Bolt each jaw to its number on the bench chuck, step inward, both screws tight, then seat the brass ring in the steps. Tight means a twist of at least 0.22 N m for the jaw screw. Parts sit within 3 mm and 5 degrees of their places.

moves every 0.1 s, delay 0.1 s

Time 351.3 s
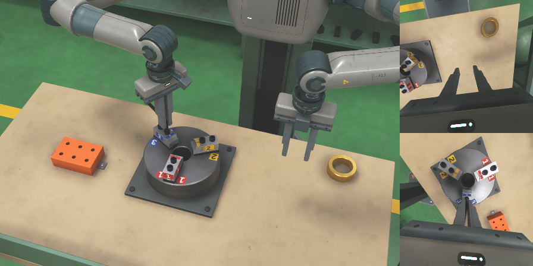C548 R474750481500600500420500441008e407687533 L556741446500600500595500470042e641664454

R501498501500506500500
R501498501499506500500
R501499501500506500500
R501500501500507500500
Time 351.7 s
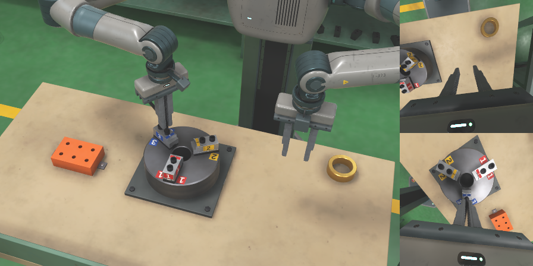C548 R474750481500600500416500446008e407687533 L556741446500600500595500470042e641664454

R501500501500508500500
R501500501500509500500
R501500501499509500500
R501500501500509500500e501496499
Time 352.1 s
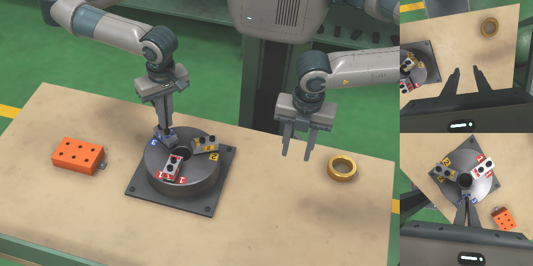C548 R474750481500600500411500454008e407687532 L556741446500600500595500470042e641664454

R501500501500509500500
R501500501500508500500
hold
R501500501499505500500
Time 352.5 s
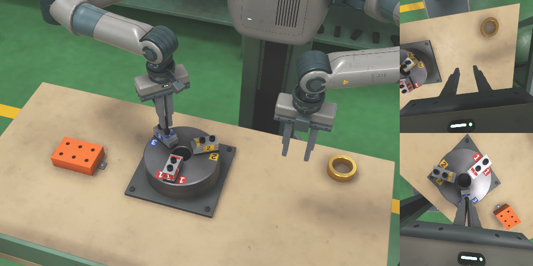C548 R475750481500600500408500461008e408686533 L556741446500600500595500470042e641664454

R500499501500500500500
hold
hold
hold
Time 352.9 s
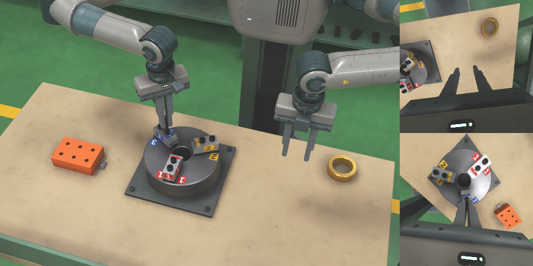C548 R475750481500600500408500462008e407686533 L556741446500600500595500470042e641664454

hold
R501498501500498500500
R501497501499497501500
R501495501499497501500
R501492501
